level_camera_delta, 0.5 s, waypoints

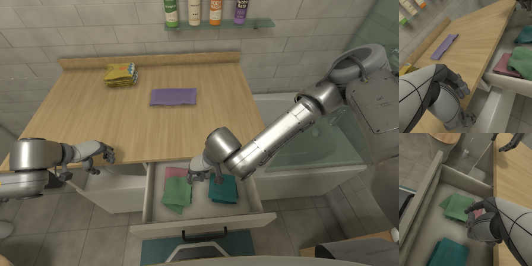R 30 625 265, 34 94 -7, -90 35 24, 0, tips 27 86 102, 31 119 131, 5 44 70, -11 41 63. L -351 592 306, -2 100 -5, -50 -5 -87, 39, tips 14 -23 135, 25 -79 135, 7 -79 135, -12 -79 131. Base. Head -5 52. Camera 1515, 0 79 61, 100 0 0

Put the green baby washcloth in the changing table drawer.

R452539467497474486500t500500500i500500499m500500499r500500500 L500500500500500500500t500499500i500501500m500501500r500501500
